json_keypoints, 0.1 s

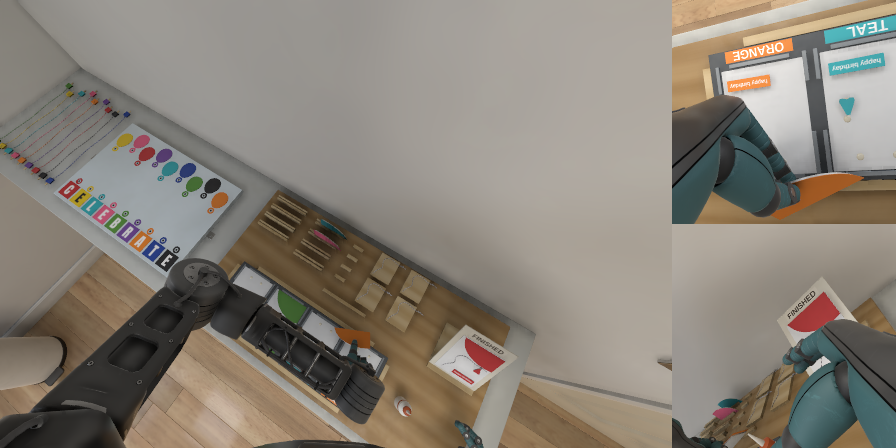R -23 -251 145, 63 76 -13, 77 -64 -1, 96, tips 16 -12 123, 24 106 124, 6 106 126, -10 40 66. L 172 -48 85, 70 -8 -71, 71 2 70, 0, tips 15 -37 124, 17 -51 126, 6 -43 68, -10 -41 61. Base. Head 3 69. Camera 216 2 874, 36 2 -93, 4 -100 0
{"right": {"points": [-99.3, -342.1, 160.8, -67.7, -213.5, 145.6, 21.3, -287.9, 144.0], "thumb": [15.6, -12.4, 122.9], "index": [23.7, 105.8, 124.3], "middle": [6.4, 106.2, 125.5], "ring": [-10.1, 40.2, 65.6]}, "left": {"points": [87.3, -38.9, 170.1, 178.7, -48.2, 92.2, 164.5, -48.6, 78.1], "thumb": [15.1, -37.3, 124.3], "index": [16.6, -51.2, 125.5], "middle": [6.3, -43.4, 68.1], "ring": [-9.7, -41.4, 60.8]}, "base": [0.0, 0.0, 0.000], "head": [0.045, 1.201]}

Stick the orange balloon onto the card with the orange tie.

{"right": {"points": [-99.1, -342.2, 160.8, -67.6, -213.6, 145.6, 21.5, -288.0, 144.1], "thumb": [15.5, -12.5, 122.9], "index": [24.1, 105.8, 124.2], "middle": [6.3, 105.9, 125.4], "ring": [-10.1, 40.3, 65.3]}, "left": {"points": [52.5, -27.8, 157.2, 144.3, -63.8, 88.1, 132.1, -59.7, 72.7], "thumb": [15.9, -43.3, 122.7], "index": [17.7, -47.0, 124.4], "middle": [6.3, -43.4, 68.0], "ring": [-9.7, -41.4, 60.7]}, "base": [-0.1, -0.2, 0.000], "head": [0.043, 1.201]}
